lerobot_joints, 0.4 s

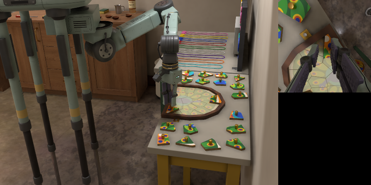R joints -34 107 86 131 -106 -81 -136, 526 -196 69, 0 0 -100, -64 77 0, 24. Torso joints 612. Base. Camera 447 -1404 707, -4 90 -44, 100 2 -5
{"j1.pos": -34.2, "j2.pos": 107.3, "j3.pos": 86.3, "j4.pos": 130.9, "j5.pos": -105.5, "j6.pos": -81.3, "j7.pos": -135.9, "grip.pos": 20, "t1.pos": 611.6, "forward.pos": 0.0, "left.pos": 0.0, "turn_left.pos": 0.0}

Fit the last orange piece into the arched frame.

{"j1.pos": -15.6, "j2.pos": 106.9, "j3.pos": 88.6, "j4.pos": 122.2, "j5.pos": -105.2, "j6.pos": -82.2, "j7.pos": -130.9, "grip.pos": 20, "t1.pos": 611.4, "forward.pos": 0.0, "left.pos": 0.0, "turn_left.pos": 0.0}
